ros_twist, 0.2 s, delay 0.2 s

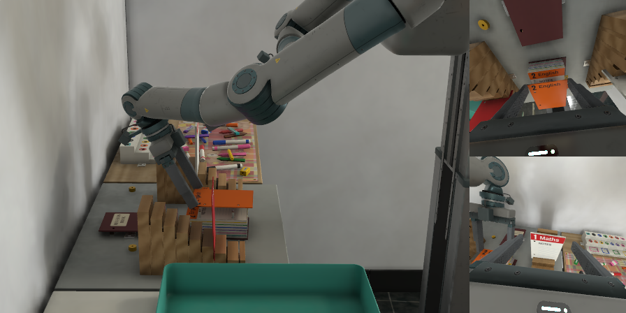R 517 -189 228, 88 0 -47, -1 -100 0, 128. L 555 6 96, -47 3 -88, -5 -100 0, 104. Base. Camera 477 1567 760, -1 -94 -34, -100 1 1

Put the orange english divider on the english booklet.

right_twist: {linear: {x: 0.021, y: -0.002, z: -0.016}, angular: {x: 0.00, y: 0.00, z: 0.00}}
right_gripper: {position: 0.128}
left_twist: {linear: {x: 0.018, y: -0.003, z: -0.008}, angular: {x: 0.00, y: 0.00, z: 0.00}}
left_gripper: {position: 0.096}
cmd_vel: {linear: {x: 0.000, y: 0.000}, angular: {z: 0.00}}
